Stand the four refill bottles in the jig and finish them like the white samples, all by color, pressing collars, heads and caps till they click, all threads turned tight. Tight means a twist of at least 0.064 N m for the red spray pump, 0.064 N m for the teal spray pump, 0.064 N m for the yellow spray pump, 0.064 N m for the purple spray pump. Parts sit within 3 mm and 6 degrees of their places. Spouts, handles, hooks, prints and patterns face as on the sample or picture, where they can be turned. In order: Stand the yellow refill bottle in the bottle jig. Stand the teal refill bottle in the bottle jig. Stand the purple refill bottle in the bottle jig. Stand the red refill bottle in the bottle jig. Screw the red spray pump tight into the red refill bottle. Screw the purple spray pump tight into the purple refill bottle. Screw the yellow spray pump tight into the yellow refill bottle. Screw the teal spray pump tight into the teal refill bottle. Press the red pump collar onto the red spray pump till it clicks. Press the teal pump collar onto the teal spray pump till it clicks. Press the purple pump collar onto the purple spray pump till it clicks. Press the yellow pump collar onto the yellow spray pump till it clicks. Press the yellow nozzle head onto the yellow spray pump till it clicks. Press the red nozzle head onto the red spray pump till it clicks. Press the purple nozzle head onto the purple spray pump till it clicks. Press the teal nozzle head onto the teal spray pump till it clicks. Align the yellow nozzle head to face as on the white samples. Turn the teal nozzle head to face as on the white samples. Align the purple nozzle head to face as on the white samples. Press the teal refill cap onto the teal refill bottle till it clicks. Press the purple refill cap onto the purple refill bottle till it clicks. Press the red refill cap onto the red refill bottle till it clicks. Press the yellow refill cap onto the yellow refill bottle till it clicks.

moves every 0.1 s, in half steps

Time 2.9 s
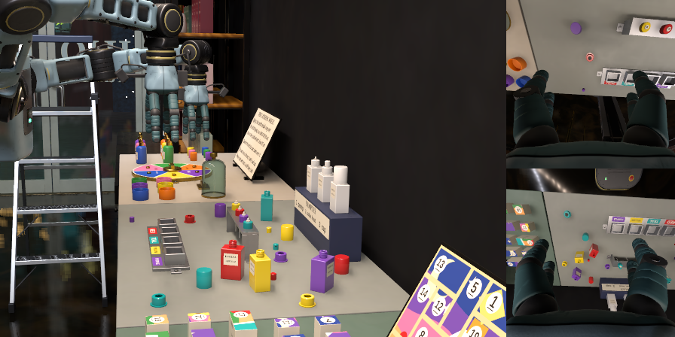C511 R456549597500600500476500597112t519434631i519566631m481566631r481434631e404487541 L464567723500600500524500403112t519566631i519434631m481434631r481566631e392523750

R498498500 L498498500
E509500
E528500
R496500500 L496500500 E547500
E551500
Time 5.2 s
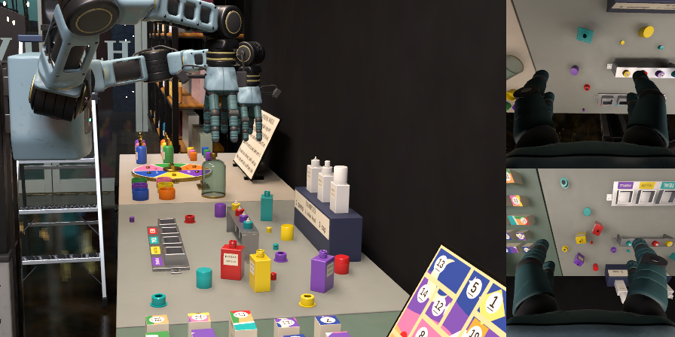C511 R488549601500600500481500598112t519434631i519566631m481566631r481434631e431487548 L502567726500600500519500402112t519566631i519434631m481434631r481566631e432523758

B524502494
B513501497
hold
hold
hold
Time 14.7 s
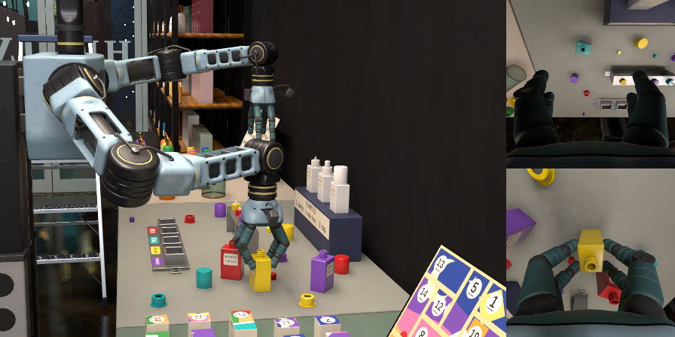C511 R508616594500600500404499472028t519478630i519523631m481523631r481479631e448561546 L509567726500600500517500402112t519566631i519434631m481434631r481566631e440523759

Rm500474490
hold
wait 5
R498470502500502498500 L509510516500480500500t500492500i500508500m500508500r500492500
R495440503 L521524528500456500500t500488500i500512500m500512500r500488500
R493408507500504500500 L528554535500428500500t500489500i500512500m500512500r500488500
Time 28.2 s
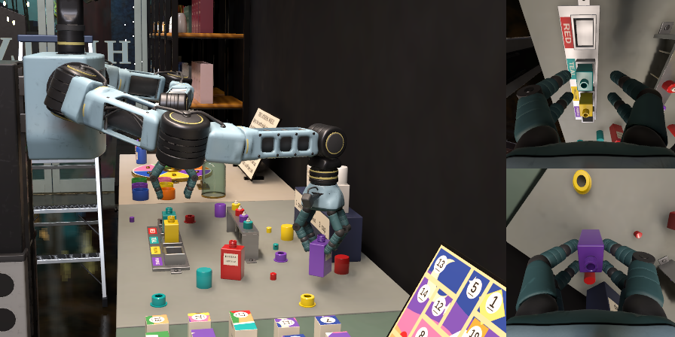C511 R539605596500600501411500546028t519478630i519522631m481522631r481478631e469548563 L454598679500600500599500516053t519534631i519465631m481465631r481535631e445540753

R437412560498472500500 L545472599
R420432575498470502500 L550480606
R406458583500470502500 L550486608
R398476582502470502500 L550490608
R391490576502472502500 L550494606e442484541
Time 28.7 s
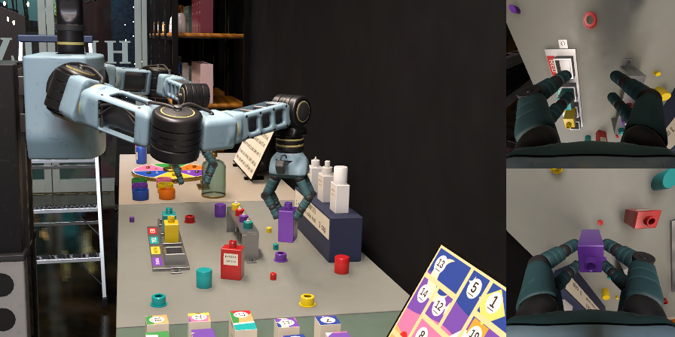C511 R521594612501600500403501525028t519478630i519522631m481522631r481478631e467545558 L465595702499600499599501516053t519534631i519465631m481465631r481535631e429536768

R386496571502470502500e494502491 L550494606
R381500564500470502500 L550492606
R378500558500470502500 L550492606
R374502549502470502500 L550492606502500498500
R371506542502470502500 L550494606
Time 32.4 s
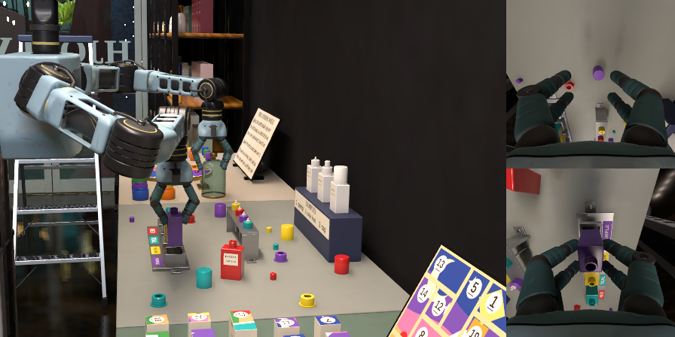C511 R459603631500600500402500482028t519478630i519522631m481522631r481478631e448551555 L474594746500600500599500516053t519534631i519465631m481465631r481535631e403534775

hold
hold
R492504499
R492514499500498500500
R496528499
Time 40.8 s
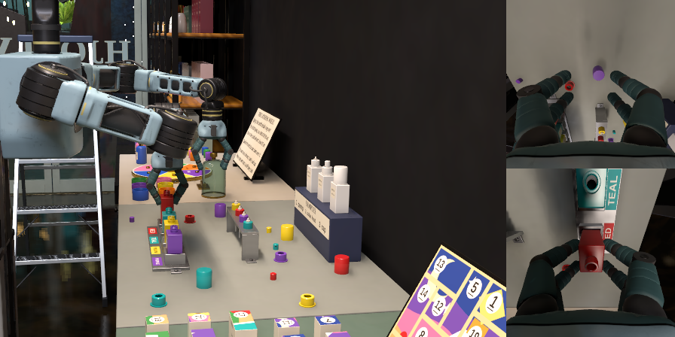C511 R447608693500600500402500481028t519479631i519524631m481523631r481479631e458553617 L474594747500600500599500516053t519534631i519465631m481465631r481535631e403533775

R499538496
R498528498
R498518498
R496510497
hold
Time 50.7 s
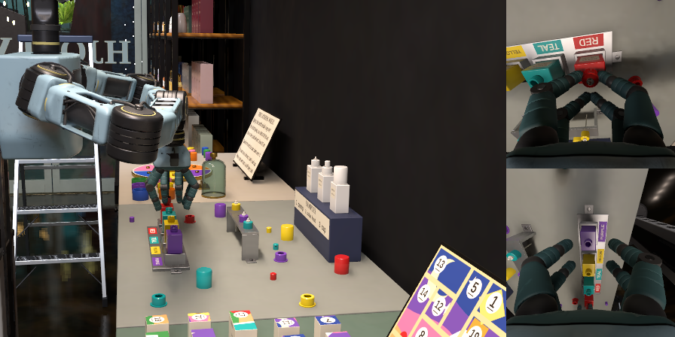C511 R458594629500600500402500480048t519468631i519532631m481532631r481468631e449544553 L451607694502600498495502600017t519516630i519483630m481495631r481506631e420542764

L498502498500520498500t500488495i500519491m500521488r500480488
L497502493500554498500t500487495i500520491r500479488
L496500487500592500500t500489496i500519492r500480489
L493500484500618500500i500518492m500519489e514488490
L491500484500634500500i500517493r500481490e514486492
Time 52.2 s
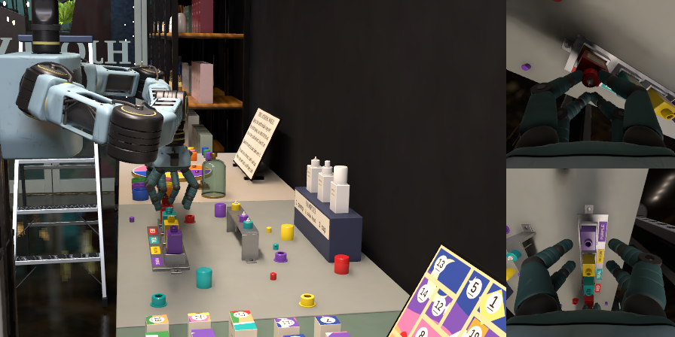C511 R458594629500600500402500480048t519468631i519532631m481532631r481468631e449544553 L443607691497600501554502416016t519516630i519483630m481495631r481505631e423536762

L493502519500642500500
L497502520500642500500
L499502518500640502500
L503500517500640500500
L507500516500640500500
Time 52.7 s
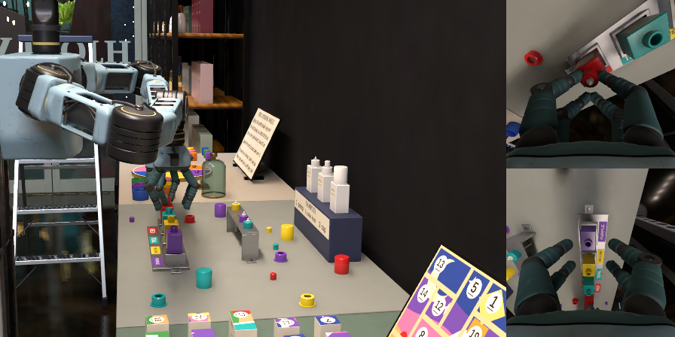C511 R458594629500600500402500480048t519468631i519532631m481532631r481468631e449545553 L443607695499600502451502413016t519516630i519483630m481495631r481505631e421533764

L510502514500642500500e497484504
L514502511500642500500e498482502
L515502507500640500500e503480496
L516500503500640500500e502486498
R498498500 L516500499500640500500
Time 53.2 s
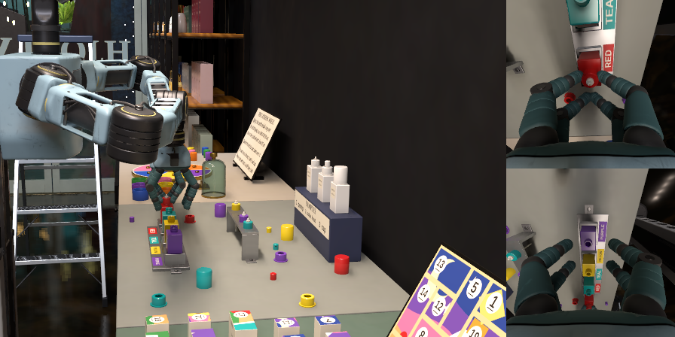C511 R458594629500600500402500480048t519468631i519532631m481532631r481468631e449545553 L447607697502600501400502502016t519515630i519483630m481495631r481505631e421529765

L517500497500642500500
L514500492500630500500
L510500492500608498500
L505500493500576498500
hold
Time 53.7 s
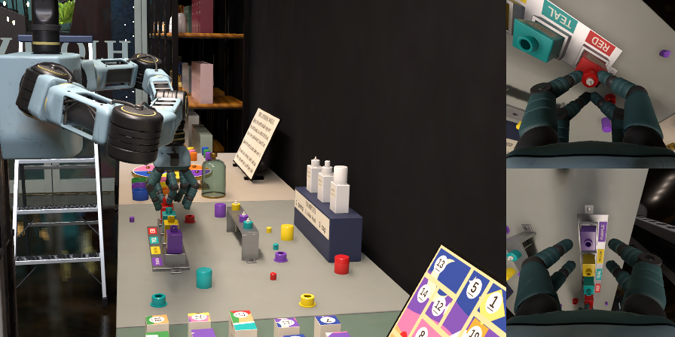C511 R458594629500600500402500480048t519468631i519532631m481532631r481468631e449544553 L450607696502600499440502580016t519515630i519483630m481495631r481505631e422528763

Lt500492497i501514495m500515492r500485492
Lt500496499i501508497m500510495r500490495
Lt500497499i501507498m500508496r500492496
L498500500500500500500i501507498
Li501507498
L498500500500502500500t500498500i500504499m500504498r500496498
Lt500499500i500500499m500501500r500499500
L497500504500482500500t500502500i500498500m500498500r500502500
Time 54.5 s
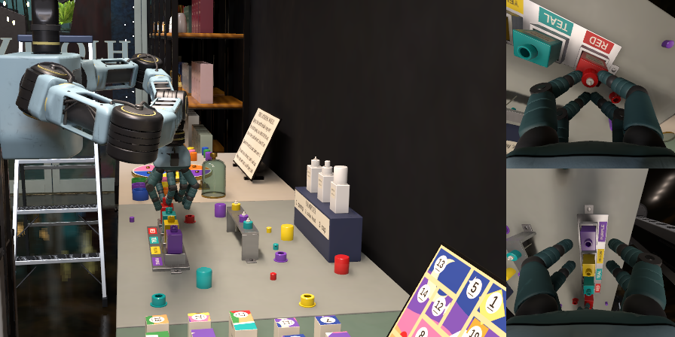C511 R458594629500600500402500480048t519468631i519532631m481532631r481468631e449544553 L450607695502600499446502584019t519517631i519482631m481494631r481506631e422528763

L494500509500446500500t500504500i500496500m500496500r500504500e495500503
L492500513500408500500t500511500i500490500m500484499r500516499e493502505
L486500512500380500500t500511500i500488500m500482500r500518500e493502505
L480500509500366500500t500505500i500493500e493508505
L477500504500360500500i500500501
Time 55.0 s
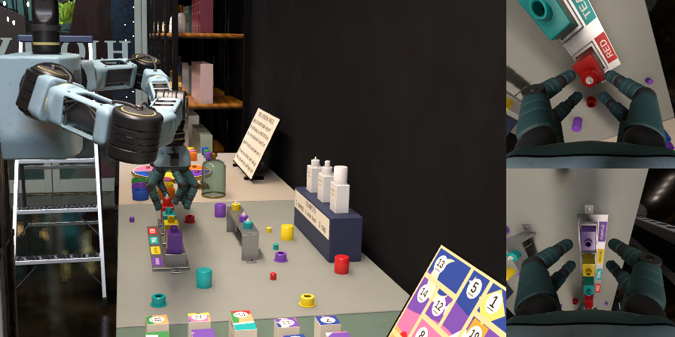C511 R458594629500600500402500480048t519468631i519532631m481532631r481468631e449544553 L448608698502600501405502531041t519527631i519471631m481477631r481523631e421528765

L476498500500360500500
L476498496500360500500
L479498492500360500500i500502500
L480500486500358500500
L485500483500358500500e510512492
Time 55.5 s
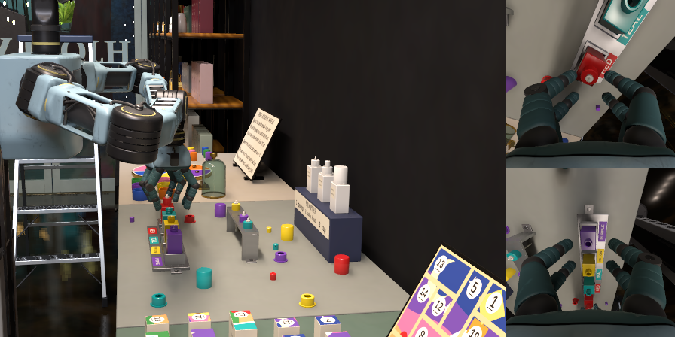C511 R458594629500600500402500480048t519468631i519532631m481532631r481468631e449544553 L443607697500600502427501431037t519526631i519474631m481474631r481526631e420532765

L487500481500358500500e512510488
L493498481500360500500e512510488
L496498479500360500500e513516486
L502498478500360500500e512516488
L506500479500360500500e512514488
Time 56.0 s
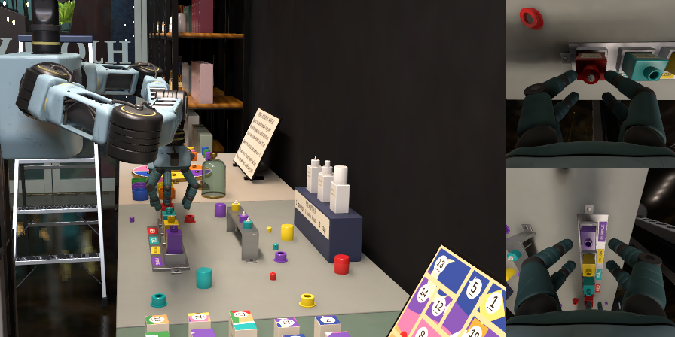C511 R458594629500600500402500480048t519468631i519532631m481532631r481468631e449544553 L442607693498600501516502401036t519526631i519474631m481474631r481526631e423535763

L509500481500360500500
L513500484500358500500
L516500489500358500500
L519498493500358500500
L518498499500360500500
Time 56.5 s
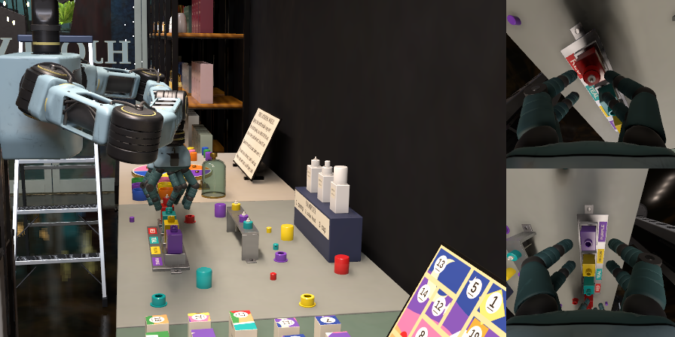C511 R458594629500600500402500480048t519468631i519532631m481532631r481468631e449544553 L446607689498600499598502479036t519526631i519474631m481474631r481526631e424539761

L518498503500360500500e498506500
L517500507500360498500
L516500511500360498500
L514500515500360500500
L511500518500358500500
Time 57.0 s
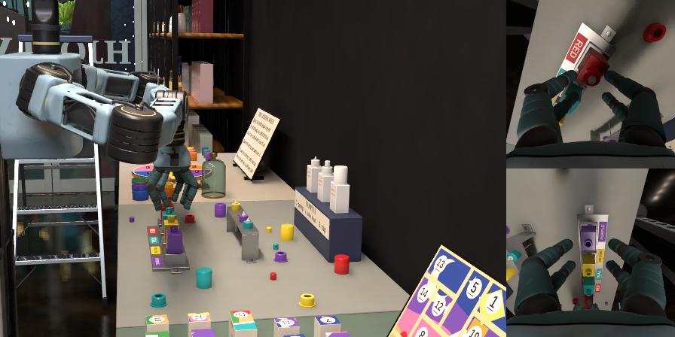C511 R458594629500600500402500480048t519468631i519532631m481532631r481468631e449544553 L450607690500600498565502576036t519526631i519474631m481474631r481526631e422541762

L507498517500370500500
L503498515500392500500e490502508
L500498512500426500500e493498507
L499500506500460500500e495500505
L498500502
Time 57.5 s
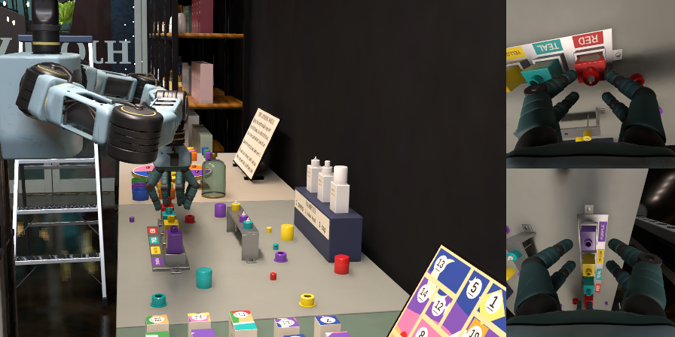C511 R458594629500600500402500480048t519468631i519532631m481532631r481468631e449544553 L451607694502600498496502600036t519526631i519474631m481474631r481526631e420542764

hold
hold
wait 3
L496500497
hold
hold
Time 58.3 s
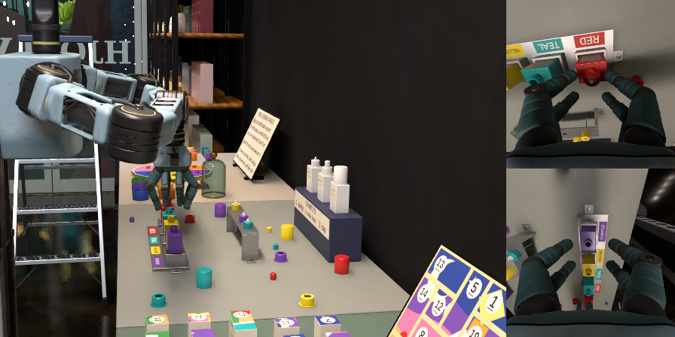C511 R458594629500600500402500480048t519468631i519532631m481532631r481468631e449544553 L451607693502600498495502600036t519526631i519474631m481474631r481526631e420543764

hold
L500498502500502500500t500495501i500507500m500507500r500493500
L504498503t500489501i500513500m500513500r500487500
Lt500488500i500513500m500513500r500487500
Lt500497499i500503499m500503499r500497499
Lt500495498i500508497m500507497r500493497
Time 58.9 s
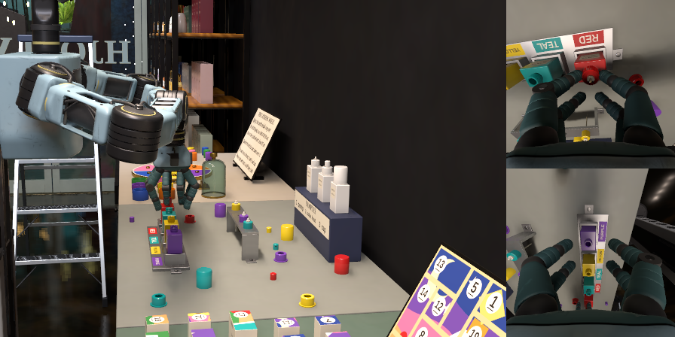C511 R458594629500600500402500480048t519468631i519532631m481532631r481468631e449544553 L452607694501600498496502600021t519518632i519482632m481485631r481515631e420542764

L498500500500506498500t500491496i500515493m500512494r500488494
L497500493500536498500t500488495i500519492m500515493r500485493
L496500489500570500500r500489495
L493500484500606500500t500488496i500519493m500508497r500492497
L491500482500626500500
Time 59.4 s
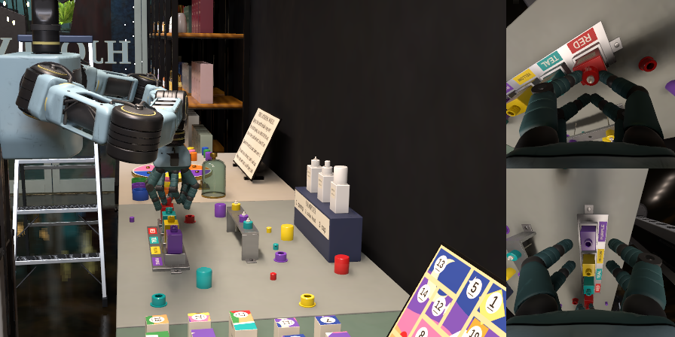C511 R458594629500600500402500480048t519468631i519532631m481532631r481468631e449544553 L451607692501600498541502591017t519517630i519483631m481494627r481506627e421542763

L487500483500636500500e517486487
L484500485500640500500e514484492
L480500488500640500500e512484492
L479500492500640500500e509486494
L476500498500642500500
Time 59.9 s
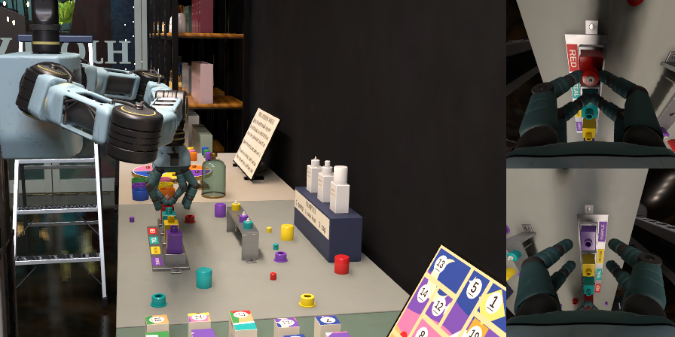C511 R458594629500600500402500480048t519468631i519532631m481532631r481468631e449544553 L448608689498600498600502508017t519517631i519483631m481494628r481506628e424539761

L477500502500642500500
L478500508500642500500
L480500511500640500500
L483500515500640500500e495484507
L485500518500640500500e492482511
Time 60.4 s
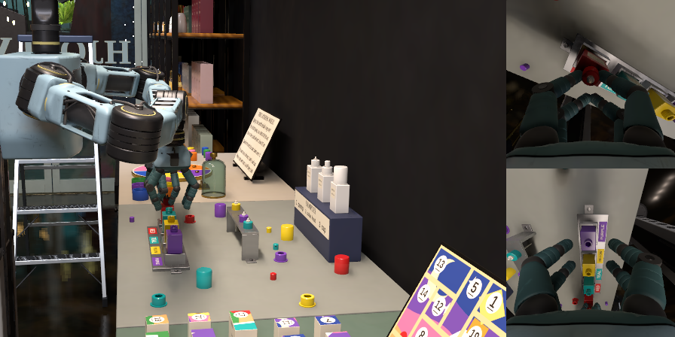C511 R458594629500600500402500480048t519468631i519532631m481532631r481468631e449544553 L444608691498600501554502416017t519517631i519483631m481494628r481506628e424537762

L490500521500640500500e490482512
L494500521500642500500e490480512
L500500522500642500500
L504500521500642500500
L509500520500640500500
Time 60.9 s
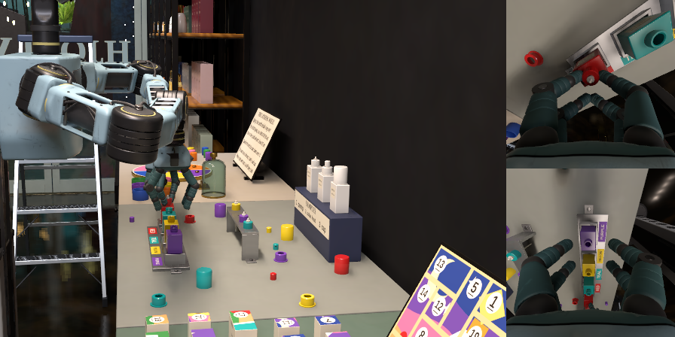C511 R458594629500600500402500480048t519468631i519532631m481532631r481468631e449545553 L443608696499600502451502413017t519517631i519483631m481494628r481506628e421533764

L511500516500640500500
L516500513500640500500
L517500509500642500500e500484498
L519500505502642500500e505484497
L520500502502642500500e507486495
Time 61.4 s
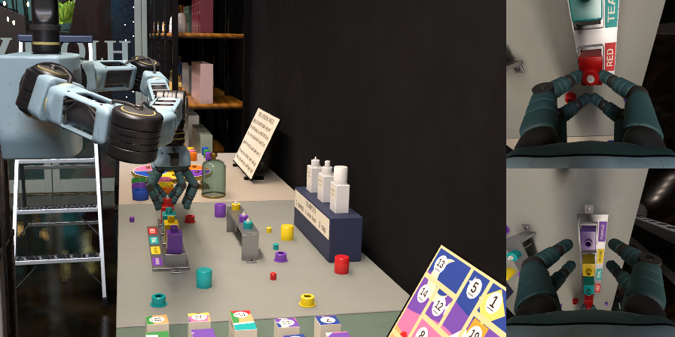C511 R458594629500600500402500480048t519468631i519532631m481532631r481468631e449544553 L447608698502600502400502502017t519517631i519483631m481494628r481506628e420530765

L519500495500640500500e510490490
L518500491500636500500e512486490
L514500490500618500500i500519491
L510500492500594500500
L505500495500558500500
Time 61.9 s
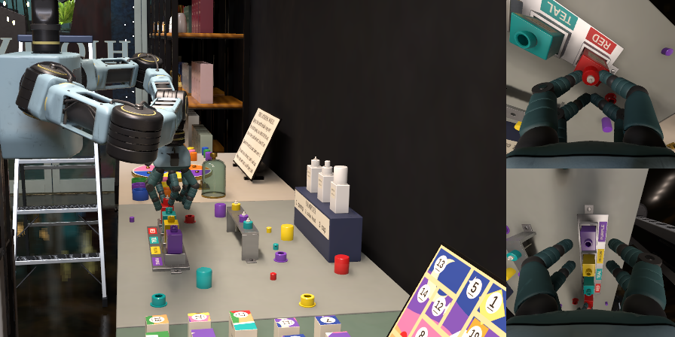C511 R458594629500600500402500480048t519468631i519532631m481532631r481468631e449544553 L451608696502600500440501580017t519517631i519484631m481494628r481506628e423527763

L501498496
hold
hold
Lt499492497i500515494m500506497r500495497
L498500500500496498500t500497499i500505498m500502499r500498499
L495500503500468498500t500501500i500499500m500499500r500501500
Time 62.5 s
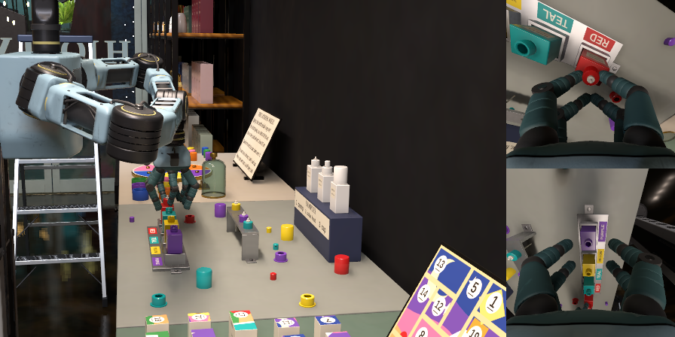C511 R458594629500600500402500480048t519468631i519532631m481532631r481468631e449544553 L451608696502600500445501583018t519518631i519483631m481494628r481506628e423527763

L490498508500432500500t500503500i500497500m500497500r500503500
L486498512500398500500t500505500i500495500m500495500r500505500
L482498511500380500500t500510500i500490500m500486502r500514502
L478500508500370500500t500506500i500493500m500485503r500515503e493506505
L477498502500368500500i500496500m500487503r500513503
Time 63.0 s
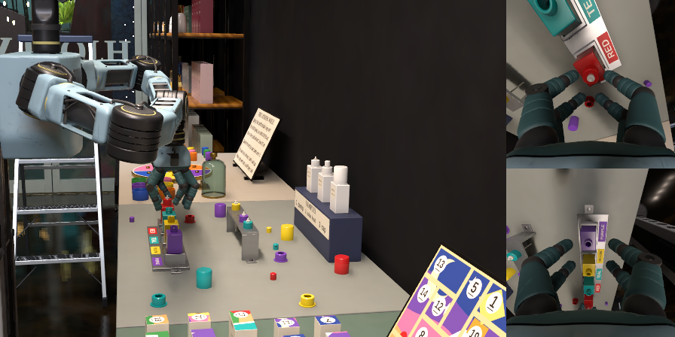C511 R458594629500600500402500480048t519468631i519532631m481532631r481468631e449544553 L449608698502600501407501536033t519525631i519476631m481485629r481515629e421529764

L478498498500366500500
L479498494500370500500m500496501r500504501
L481500493500384500500m500497500
L485500493500404500500
L491498496500440498500r500501500
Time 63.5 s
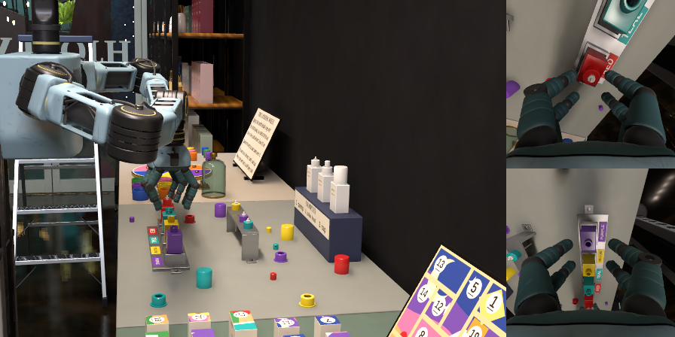C511 R458594629500600500402500480048t519468631i519532631m481532631r481468631e449544553 L445608697500600503422501438037t519527631i519474631m481474631r481525631e421532765

hold
L496500499500492500500
hold
hold
L496498499500502500500t500494500i500506500m500506500r500494500
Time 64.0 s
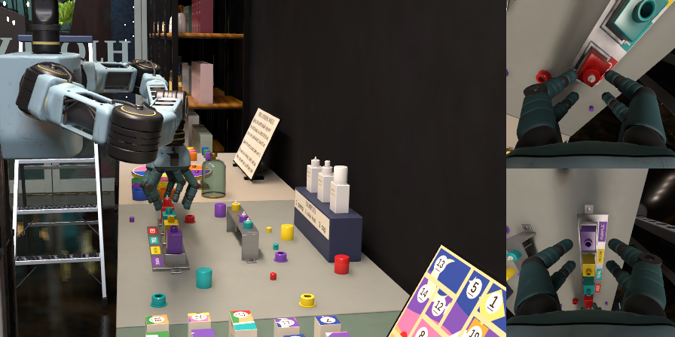C511 R458594629500600500402500480048t519468631i519532631m481532631r481468631e449544553 L444608697499600502430501429036t519526631i519474631m481474631r481526631e420532765

L494498497t500488500i500512500m500512500r500488500
Lt500488500i500512500r500488500
L496500499500502500500t500494500i500506500m500506500r500495500
L496500499t500496498i500509496m500507497r500492497
L498500502500506500500t500488494i500522490m500517492r500482491
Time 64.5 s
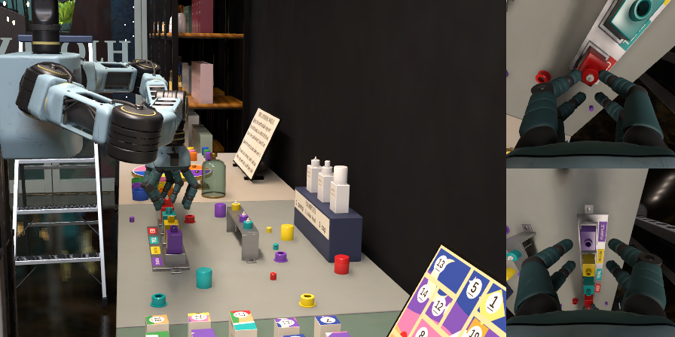C511 R458594629500600500402500480048t519468631i519532631m481532631r481468631e449544553 L443608696500600503429501430019t519517631i519482631m481487630r481512630e421532765

L502500502500536500500t500481490i500531483m500527485r500473484e504490499
L507500505500570500500m500521488r500479487
L511500506500592500500t500482493i500528486m500516492r500485492
L511500506500594500500t500481493i500530485m500517491r500483491
L509500504500578500500t500481492i500531484m500518490r500482490
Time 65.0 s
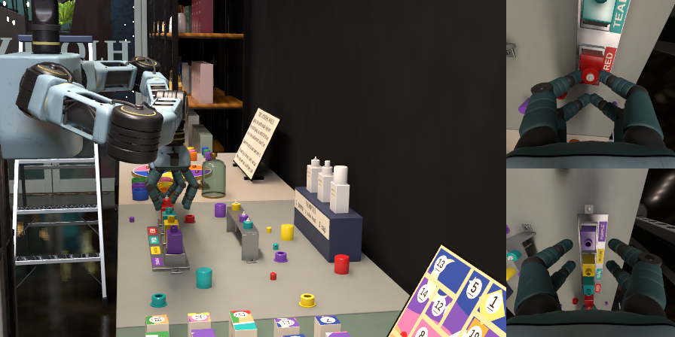C511 R458594629500600500402500480048t519468631i519532631m481532631r481468631e449544553 L446608698501600502403501477016t519516630i519483631m481494627r481505627e421530765

L508500501500560500500i500531483m500518489
L506500501500546500500r500482489
L504500499500542500500t500486494i500524489m500511494r500489494
L504502499500542500500t500492497i500515494m500503499r500497499
L504502499500542500500
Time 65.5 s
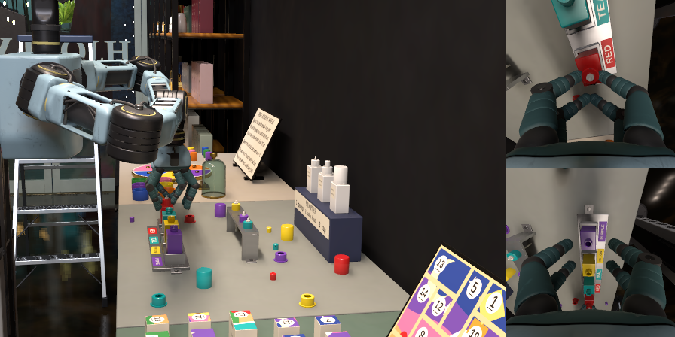C511 R458594629500600500402500480048t519468631i519532631m481532631r481468631e449544553 L447608698501600502401501513017t519516630i519483631m481493627r481505627e421530765

L504500499500542500500t499490497i500517494m500505498r500495498
L503500496500540498500t499488496i500521492m500509496r500492496e505494495
L503500496500538498500t499486495i500524490m500512494r500489494
L503500496500532500500t500484493i500527487m500514492r500486492
L500500498500520500500t500482492i500529485m500516490r500483490
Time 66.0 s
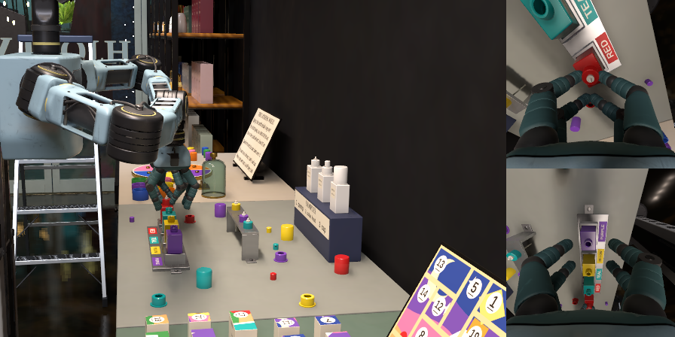C511 R458594629500600500402500480048t519468631i519532631m481532631r481468631e449545553 L449608697502600501409502541017t519516630i519483631m481494627r481505627e421529764

Lt500480491i500531483m500519489r500481488
hold
hold
R512502514500492500500 L498500500500502500500t500490496i500517493m500510495r500490495
R527504531500482500500 L498496500500504500500t500501500i500499500m500499500r500500501
R546506549500470500500 L498480500t500502500i500498500m500498500r500502500
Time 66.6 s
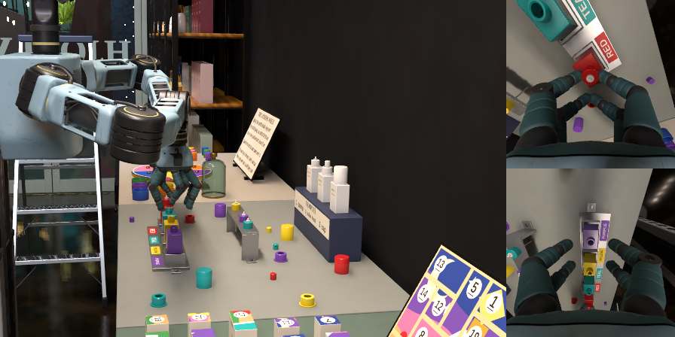C511 R460594631500600500403500476048t519468631i519532631m481532631r481468631e451545555 L449608697502600501410502543018t519516630i519482631m481494628r481506628e421529764

R556508561500464500500 L500460502500502502500t500504500i500496500m500496500r500504500
R561508566502460498500 L502438513500500502500t500510500i500491500m500488501r500514501
R563508568502458498500 L506428523500498502500i500493500m500485503r500516503
R565508568502458498500 L509442532t500505501m500486503r500515503
R565508568500458498500 L510462534500498502500m500491502
